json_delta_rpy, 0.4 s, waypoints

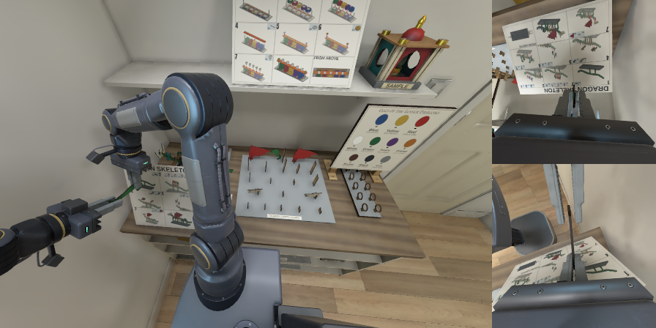R 376 -364 286, 15 32 -93, 95 -29 6, 3. L 398 -287 301, -21 -78 -59, 95 -29 6, 18. Base. Head -86 49. Camera -22 -79 761, 5 -65 -76, -100 -7 0

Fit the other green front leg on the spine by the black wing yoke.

{"right": {"position": {"x": 0.0, "y": -0.1, "z": 0.0}, "grip": 0.00}, "left": {"position": {"x": 0.0, "y": -0.2, "z": -0.9}, "grip": 0.00}, "base": {"forward": -0.1, "left": 0.0, "turn_left": 0.0}, "head": {"pan": 0.1, "tilt": 0.0}}
